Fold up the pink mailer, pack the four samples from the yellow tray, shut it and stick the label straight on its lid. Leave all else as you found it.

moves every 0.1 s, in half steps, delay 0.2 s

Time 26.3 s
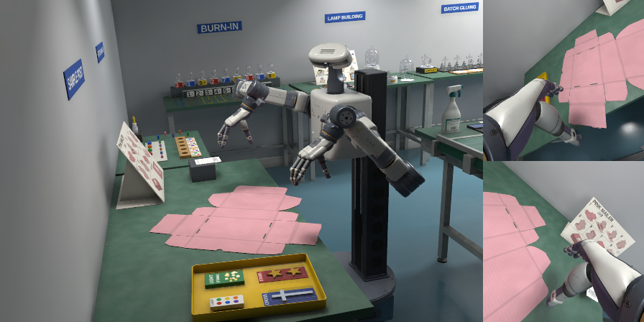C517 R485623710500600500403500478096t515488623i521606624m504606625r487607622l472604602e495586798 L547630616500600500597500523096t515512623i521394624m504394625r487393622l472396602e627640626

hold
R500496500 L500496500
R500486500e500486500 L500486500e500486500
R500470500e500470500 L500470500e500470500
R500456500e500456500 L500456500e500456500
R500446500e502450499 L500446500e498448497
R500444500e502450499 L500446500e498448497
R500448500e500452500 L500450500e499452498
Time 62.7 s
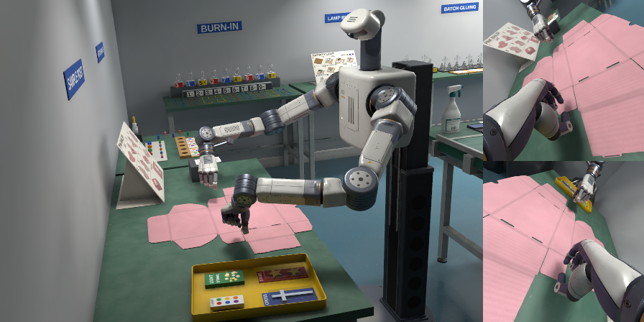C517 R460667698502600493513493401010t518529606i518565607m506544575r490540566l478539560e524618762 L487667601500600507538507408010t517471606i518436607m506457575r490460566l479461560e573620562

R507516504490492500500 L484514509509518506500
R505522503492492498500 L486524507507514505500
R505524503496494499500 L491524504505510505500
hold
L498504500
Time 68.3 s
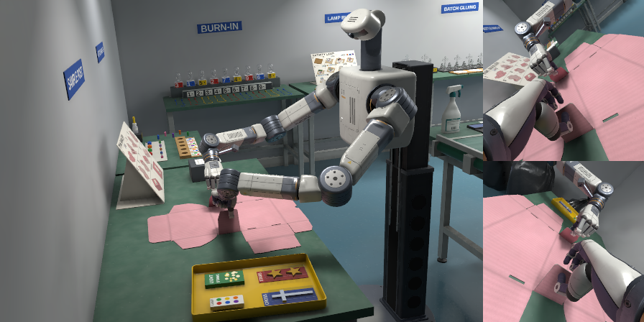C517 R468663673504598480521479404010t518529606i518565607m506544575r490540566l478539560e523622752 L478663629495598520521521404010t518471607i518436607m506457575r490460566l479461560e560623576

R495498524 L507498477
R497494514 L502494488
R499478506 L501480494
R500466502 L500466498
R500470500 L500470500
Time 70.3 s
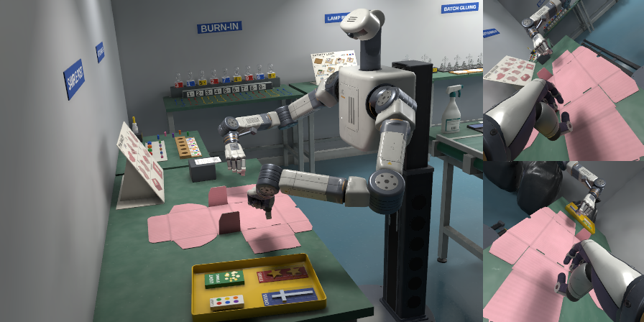C517 R490658705503598483521483404010t518529606i518565607m506544575r490540566l478539560e543618787 L510658609495598517521518404010t518471607i518436607m506457575r490460566l479461560e591620552

R596556517 L595556525
R584564511 L580564526500500498500
R552548504 L551548518
hold
hold
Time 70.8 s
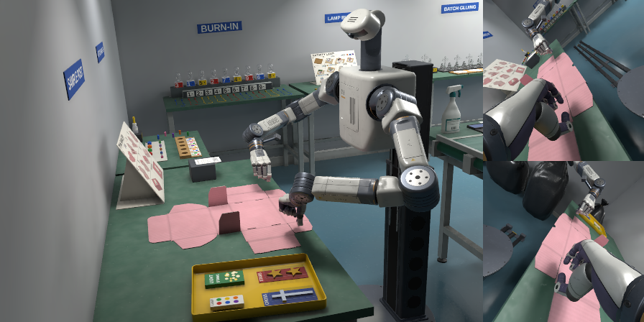C517 R515669710504598483521483404010t518529606i518565607m506544575r490540566l478539560e558615800 L535669615496598517521518404010t518471607i518436607m506457575r490460566l479461560e611616546

R498500500
hold
R502510500 L502510500
R504530499 L504530503
R505542497 L503542505
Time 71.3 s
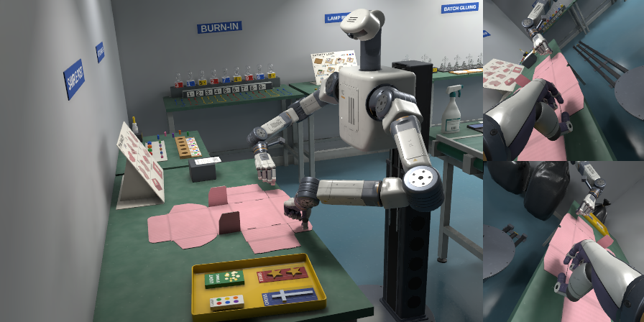C517 R517672710504598483521483404010t518529606i518565607m506544575r490540566l478539560e560615801 L537671616496598517521518404010t518471607i518436607m506457575r490460566l479461560e612616546

R503536495 L501536506
R501522494 L498520508
R502510490 L498510510
R502504488 L498502512
R503504486 L496502511
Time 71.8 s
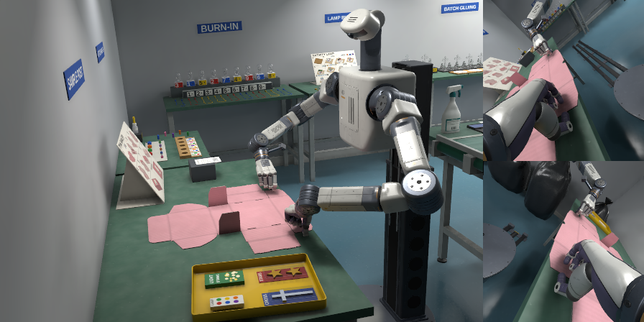C517 R518678709504598483521482404010t518529606i518565607m506544575r490540566l478539560e560618800 L538678617497598518521518404010t518471607i518436607m506457575r490460566l479461560e612620548

R502500488 L496498511
R502496490 L498494510
R502492490 L498490510t499497499
R502486488t500503499 L498484510t499496498
R505478487t500504498 L498476512t499495497
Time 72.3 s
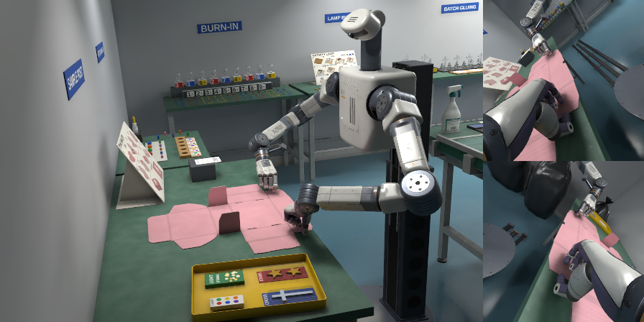C517 R518678708503599484521483404013t518527607i518565607m506544575r490540566l478539560e560619799 L537678618496599517521517404012t518473608i518436607m506457575r490460566l479461560e611620548

R505470487t499506497 L499470516t499494496
R506468483 L498468520
R507466477t499509495 L497466524t499492495
R508464471t499510495 L494464531t499491495
R510464461t499511494 L492464539
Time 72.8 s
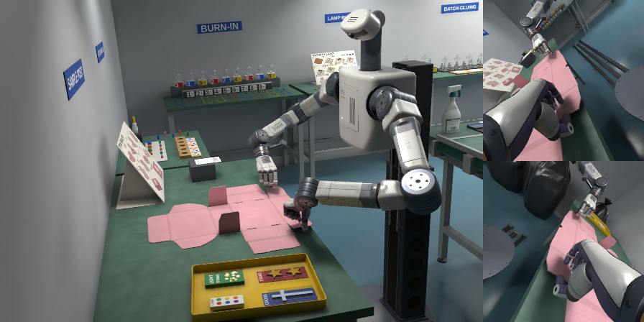C517 R518673707503599484521483404015t518524609i518565607m506544575r490540566l478539560e559617800 L537673619496599517521517404014t518475608i518436607m506457575r490460566l479461560e611619547

R512468451t500512495 L490470549t500491495
R511476443t500511496 L489478555t500492498
R512486441t501508500 L487486556
R512494439 L487492556t501498504
R512504441t501499506 L487500556t501502506
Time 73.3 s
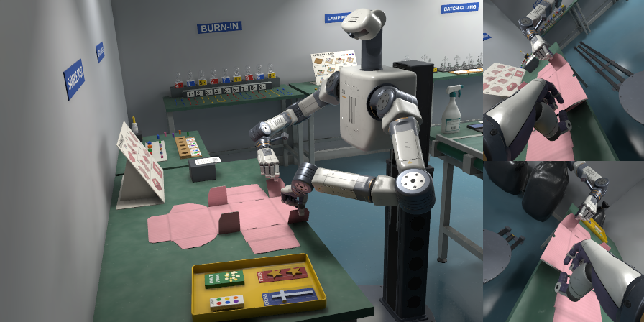C517 R520663700503599483520483404006t517533600i518565607m506544575r490540566l478539560e556617797 L536663627496598517521517404005t516466600i518436607m506457575r490460566l479461560e606620548

R511514443498500500500t500494507 L487510556502500500500t501506507
R511524445492500498500t500491507 L489524555508500502500t501508508
R511526445486500497500t500493504 L487530555516500503500t500508506
R512534451480500496500t500495503e509532477 L491534547520500504500t500506503
R510540461476500495500t500496502 L492538539524500505500t500504502
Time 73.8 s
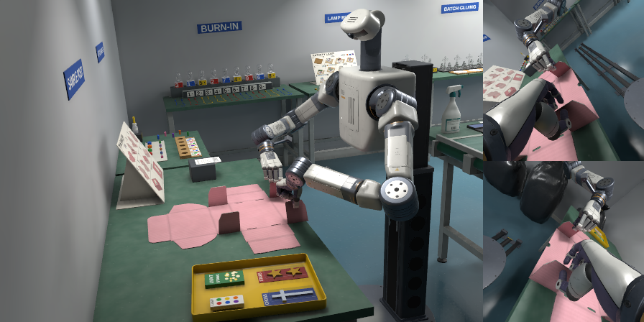C517 R523664686504598481521481404006t517533605i518565607m506544575r490540566l478539560e551625789 L532664640496598519521519404006t518467606i518436607m506457575r490460566l479461560e598627555

R506542473476500495500 L494542527522500504500
R504540482482500496500 L496542518518500504500t500501500
R502532490490500498500 L498534512t500500499
R501520494t500500499 L499522506
R500512498 L499510504502500502500t500499499
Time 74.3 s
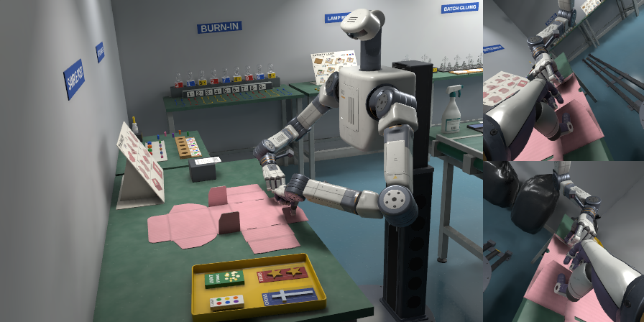C517 R525673677507594465520465409011t517528608i518565607m506544575r490540566l478539560e555633785 L531672649493593535520536409012t518473609i518436607m506457575r490460566l479461560e601635561

Lt500499499
R500496502504500501500t501501500 L500492498496500499500t500499499
R498470508512500502500 L502468492487500495500t500498499
R496446522520500504500 L502444478479500494500
R492434541524500505500 L508434459475500495500
